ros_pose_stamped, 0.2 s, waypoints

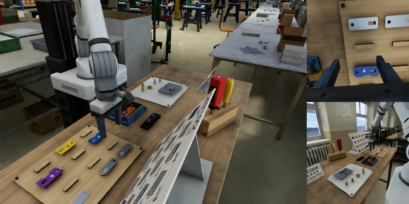R 471 -334 67, 0 1 -100, 0 -100 -1, 69. Base. Camera 843 -729 490, -40 75 -52, 87 48 2
pose: {position: {x: 0.4707, y: -0.3336, z: 0.0669}, orientation: {x: -1.000, y: -0.001, z: 0.000, w: 0.003}}
gripper: {position: 0.0691}
base: {forward: 0.0000, left: 0.0000, turn_left: 0.000}

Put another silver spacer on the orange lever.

pose: {position: {x: 0.4933, y: -0.4007, z: 0.0666}, orientation: {x: -1.000, y: -0.006, z: 0.003, w: 0.000}}
